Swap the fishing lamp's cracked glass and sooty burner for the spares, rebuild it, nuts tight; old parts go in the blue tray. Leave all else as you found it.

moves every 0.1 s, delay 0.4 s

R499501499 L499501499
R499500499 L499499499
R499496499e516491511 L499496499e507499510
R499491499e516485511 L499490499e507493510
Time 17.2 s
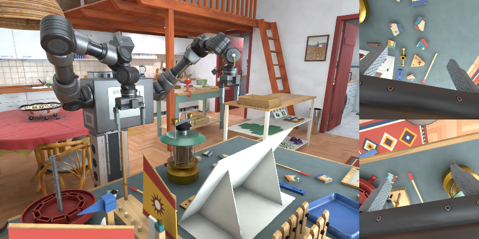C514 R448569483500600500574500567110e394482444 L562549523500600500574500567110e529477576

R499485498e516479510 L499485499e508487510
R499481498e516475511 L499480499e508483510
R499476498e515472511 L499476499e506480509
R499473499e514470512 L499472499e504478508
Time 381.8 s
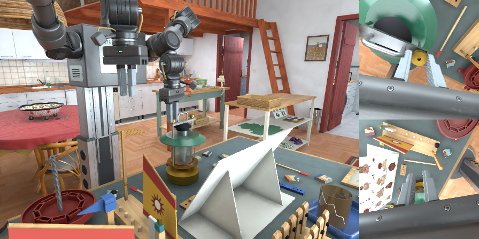C514 R463524405500600500406500533016e400442409 L493558464500600500437500422027e504457511

L500501496499566500500e517497513
L500500496500563500500e516498512
L500500496500542500500
hold
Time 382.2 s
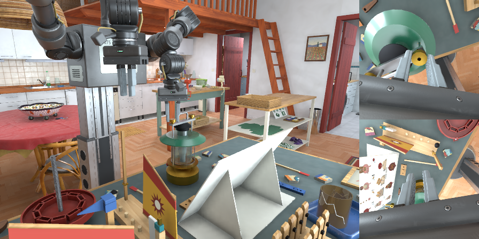C514 R463524405500600500406500533016e400442409 L493558464500600501400500500027e504457511

L499500497500504500500
hold
hold
L499500497500499501510
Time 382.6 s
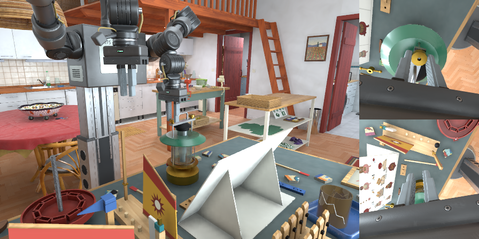C514 R463524405500600500406500533016e400442409 L493558464500600500429500570027e504457511

L499500497500499500508
hold
L500502498500500500500
L500498498500488500500
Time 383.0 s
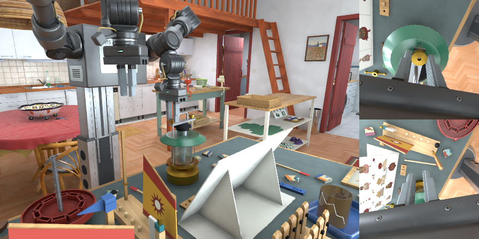C514 R463524405500600500406500533016e400442409 L493558464500600500431500573027e504457511

L501490498500466500500
L501482498500446500500
L500480498500438500500
L500484498500436500500
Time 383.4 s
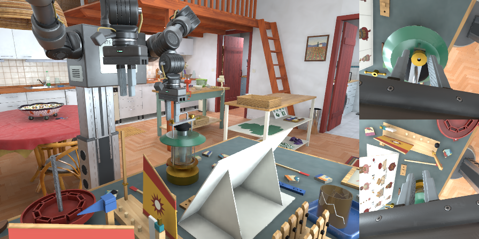C514 R463524404500600500406500533016e400442409 L493558463500600500431500572035e504457511

L500492498501436500500
L500498497501434500500
L500502498501434500500e518506512
L500502498500434499500e517501513
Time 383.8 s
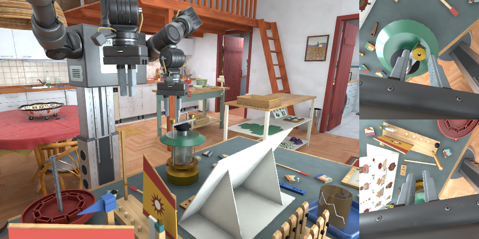C514 R463524405500600500406500533016e400442409 L493552463500600500403500522035e507457513

L500501498500433499500e515496513
L499501498500433500500e516499513
L500501498500433500500e515497513
L500502498500433500500e516499513
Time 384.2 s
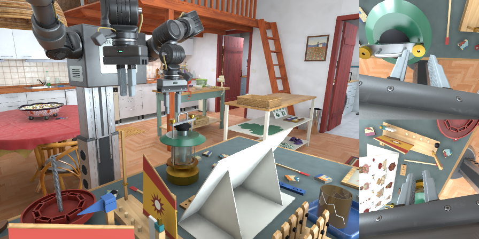C514 R463524404500600500406500533016e400442409 L493549463500600500419500441035e509461514

L500501498501434500500e516497514
L500506498501433500500e516500513
L500514498500433500500e518508512
L500521498500433500500e519516510
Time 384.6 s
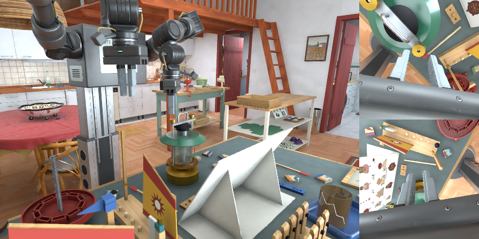C514 R463524405500600500406500533016e400442409 L493549463500600500495500400035e509460514

L500522498500433500500e519517510
L500518498500446500495e518513511
L500510498500470500500e517507512
L500504498500490500495
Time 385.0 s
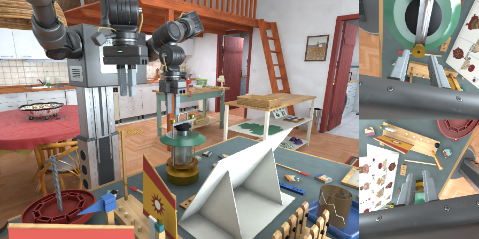C514 R463524405500600500406500533016e400442409 L493551463500600500574500433035e509462513

L500501498500499500495
L500501498500500500495
hold
L500501498500513500495
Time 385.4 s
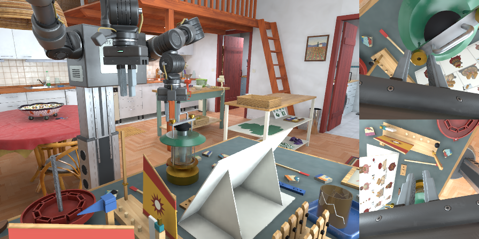C514 R463524404500600500406500533016e400442409 L493558463500600500600500496030e510467513

L500501498500536500504
L500501498500555500500
L500501498500563500500e508482511
L500501498500563500500
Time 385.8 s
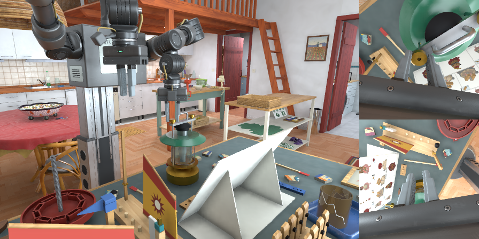C514 R463524404500600500406500533016e400442409 L493558463500600500600500498027e510468513

L500501498500564500500
L500501498500564500500
L501501497500564500500e504481509
L501501497500564499500e507485510
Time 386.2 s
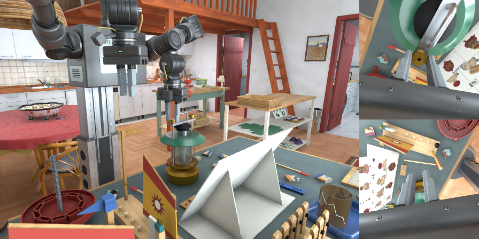C514 R463524405500600500406500533016e400442409 L493558463500600500581500442027e509464512

L501501497500563499500
L500501497500564500500e514494512
L500501497500564500504e516496513
L500501497500564500500e517498513
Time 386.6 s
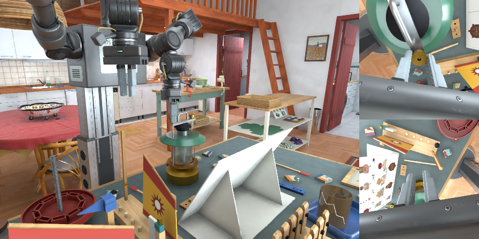C514 R463524405500600500406500533016e400442409 L493558463499600500510500401027e506459512

L500501497500565500504e515496512
L500501498500553500504
L500501498500531500500
L500501498500510500504
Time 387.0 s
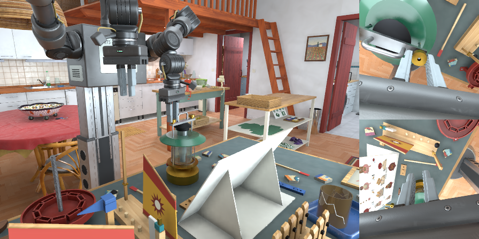C514 R463524405500600500406500533016e400442409 L493558463500600500433500426026e504457511

hold
hold
L500501498500500500504
hold
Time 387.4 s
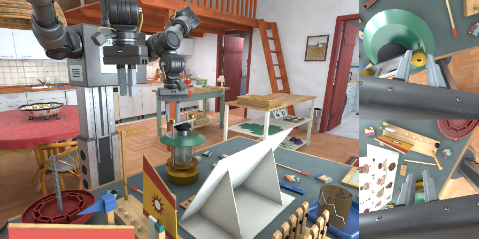C514 R463524404500600500406500533016e400442409 L493558463500600500401500484025e504456511

hold
L500502498500520500500e517500512
L500502498500536500500
L500502499500533500504
L500501499501516500504
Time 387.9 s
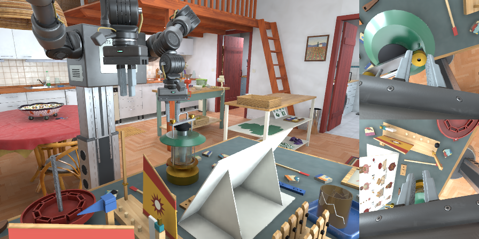C514 R463524404500600500406500533016e400442409 L493558463500600500401500485025e504456511

hold
hold
L500501498500501500500
hold
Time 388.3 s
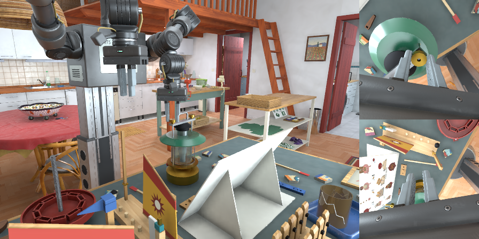C514 R463524404500600500406500533016e400442409 L493558463500600500402500518027e504456512

hold
L500501498500500500510
L500501498500500500508
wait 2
L500500498
L500490498
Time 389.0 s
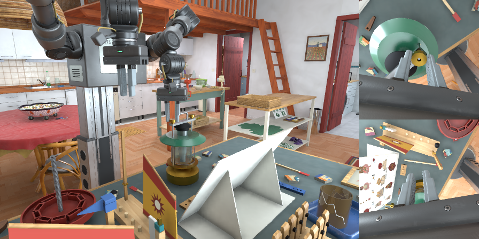C514 R463524404500600500406500533016e400442409 L493558463500600500402500519027e503456511

L499478499
L495465502500497500500
L488461508500493500540
L478461517500487500540
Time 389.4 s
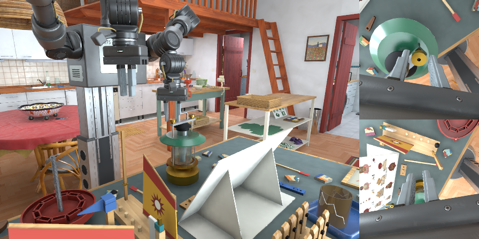C514 R463524405500600500406500533016e400442409 L493558463500600500402500520035e504456511

L468466525501481500540
L461474530501477500526
L459483531501476500500
L468496524501481500500
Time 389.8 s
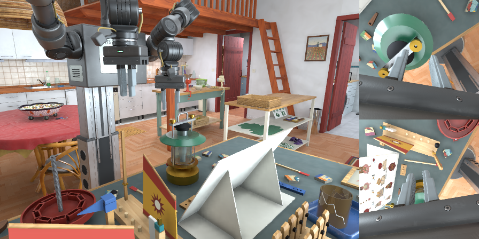C514 R463524404500600500406500533016e400442409 L490544466500600500401500514046e503448515

L478506516501487500500
L489509506
L496505501
L500502498500499500500
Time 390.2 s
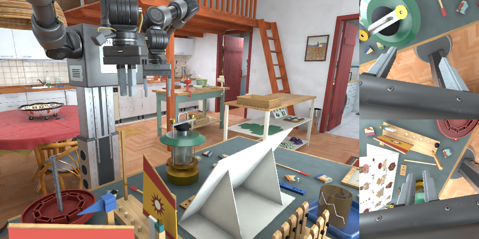C514 R463524405500600500406500533016e400442409 L476535478500600500401500485079e504439520

hold
hold
hold
hold
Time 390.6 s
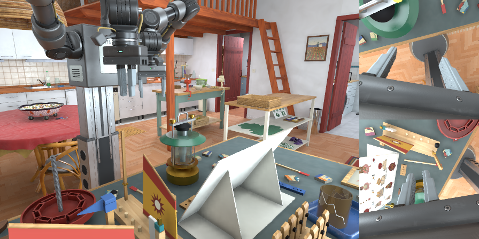C514 R463524404500600500406500533016e400442409 L472536481500600500403500477079e504440520

hold
hold
hold
hold
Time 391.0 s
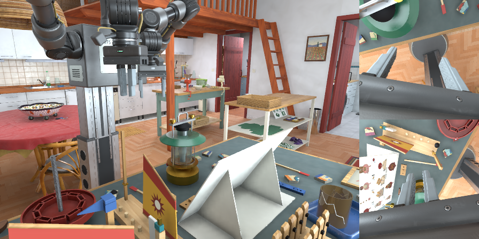C514 R463524405500600500406500533016e400442409 L472536481500600500403500476079e504440520

hold
hold
hold
hold
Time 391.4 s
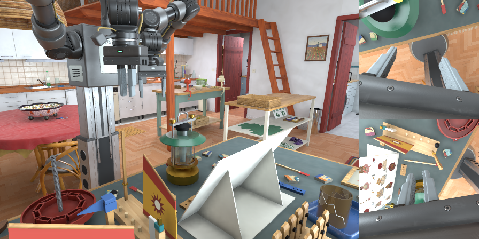C514 R463524404500600500406500533016e400442409 L472537481500600500403500476079e504440520

hold
hold
hold
hold
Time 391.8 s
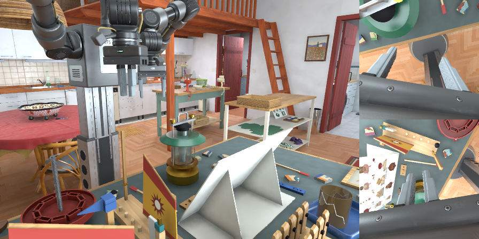C514 R463524405500600500406500533016e400442409 L472536481500600500403500476079e504440520

done
